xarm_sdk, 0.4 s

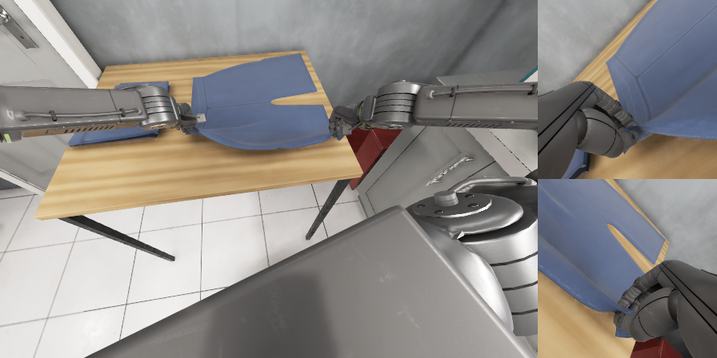R 398 -361 79, 7 -1 -100, 99 -16 7, 3, tips 14 34 103, 18 49 104, 3 50 104, -10 46 103, -24 48 92. L 600 0 59, 8 -3 -100, -96 26 -9, 0, tips 13 -39 103, 17 -50 107, 4 -47 106, -11 -41 102, -24 -42 92. Base. Camera 115 -30 484, 47 -21 -86, -41 -91 0
right.set_servo_cartesian([397.8, -360.8, 78.9, 176.1, 0.1, 80.9])
right.set_gripper_position(27)
right.move_thumb(13.7, 34.4, 102.7)
right.move_index(17.5, 48.8, 104.4)
right.move_middle(3.0, 50.2, 104.2)
right.move_ring(-10.3, 46.0, 102.6)
right.move_little(-23.7, 48.0, 91.6)
left.set_servo_cartesian([599.7, 0.2, 59.2, -174.9, -0.3, -105.1])
left.set_gripper_position(0)
left.move_thumb(12.6, -38.6, 102.6)
left.move_index(17.5, -49.8, 106.5)
left.move_middle(3.6, -47.2, 105.7)
left.move_ring(-10.9, -40.8, 102.5)
left.move_little(-23.7, -42.3, 91.9)
base.move(0.0, 0.0, 0.0)

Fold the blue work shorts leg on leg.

right.set_servo_cartesian([422.8, -368.2, 118.3, 175.3, 0.2, 79.6])
right.set_gripper_position(1)
right.move_thumb(13.8, 43.0, 99.4)
right.move_index(17.2, 42.8, 102.3)
right.move_middle(3.2, 48.1, 103.4)
right.move_ring(-10.3, 46.5, 102.5)
right.move_little(-22.7, 47.0, 91.6)
left.set_servo_cartesian([605.9, -3.8, 71.2, -174.9, -0.3, -105.1])
left.move_thumb(14.7, -48.8, 98.5)
left.move_index(16.6, -36.6, 101.7)
left.move_middle(3.8, -41.4, 102.8)
left.move_ring(-10.6, -41.5, 102.0)
left.move_little(-23.6, -42.3, 91.9)
